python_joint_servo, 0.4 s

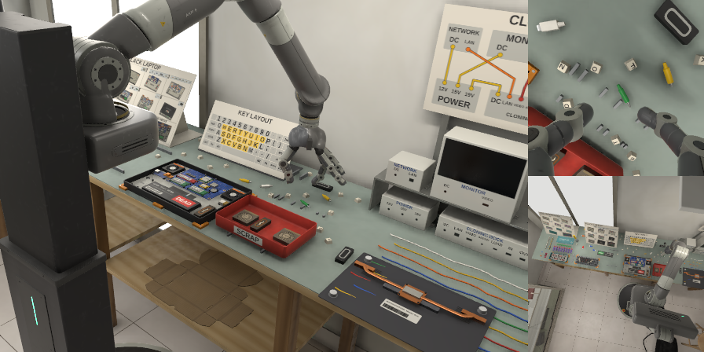R joints 14 58 -10 88 3 42 12, 623 -213 94, -1 0 -100, 60 -80 -1, 54, tips 0 -40 176, 30 124 157, 0 37 178, -30 119 162. Torso joints 909. Base. Camera -566 -876 768, 74 50 -45, 59 -81 6
arm.servo_j([0.240, 1.007, -0.170, 1.536, 0.055, 0.728, 0.204])
arm.gripper.move(0.054)
arm.move_thumb(0.000, -0.040, 0.176)
arm.move_index(0.030, 0.124, 0.157)
arm.move_middle(0.000, 0.037, 0.178)
arm.move_ring(-0.030, 0.119, 0.162)
torso.move(0.909)
base.move(0.000, 0.000, 0.000)

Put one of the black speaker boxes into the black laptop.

arm.servo_j([0.156, 1.214, -0.302, 1.105, 0.100, 1.017, 0.560])
arm.move_thumb(0.000, -0.041, 0.176)
arm.move_ring(-0.030, 0.124, 0.157)
